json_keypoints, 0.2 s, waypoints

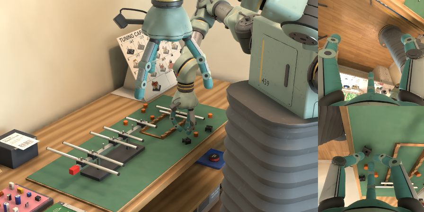R 163 -435 65, -1 0 -100, 13 -99 0, 20, tips 0 -27 147, 12 7 146, -11 7 147. L 524 227 535, 0 0 -100, 0 -100 0, 142, tips 0 82 147, 71 -41 147, -71 -41 147. Base. Camera 911 1122 906, -35 -85 -40, -92 38 1
{"right": {"points": [164.0, -434.5, 185.1, 160.8, -414.8, 65.1, 165.8, -454.4, 65.1], "thumb": [0.0, -26.6, 146.9], "index": [12.0, 7.3, 146.4], "middle": [-11.2, 7.2, 147.2]}, "left": {"points": [524.6, 226.5, 654.9, 524.4, 145.5, 534.8, 524.4, 307.6, 534.9], "thumb": [0.0, 82.0, 146.6], "index": [71.1, -41.0, 146.5], "middle": [-71.1, -41.0, 146.5]}, "base": [0.0, 0.0, 0.000]}

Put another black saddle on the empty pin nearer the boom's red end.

{"right": {"points": [161.1, -436.3, 175.7, 158.0, -415.9, 55.8, 164.1, -455.5, 55.6], "thumb": [0.0, -27.5, 147.0], "index": [12.1, 7.3, 146.3], "middle": [-11.1, 7.1, 147.2]}, "left": {"points": [525.7, 226.5, 654.5, 525.6, 145.4, 534.5, 525.5, 307.5, 534.5]}, "base": [-0.2, 0.0, 0.000]}
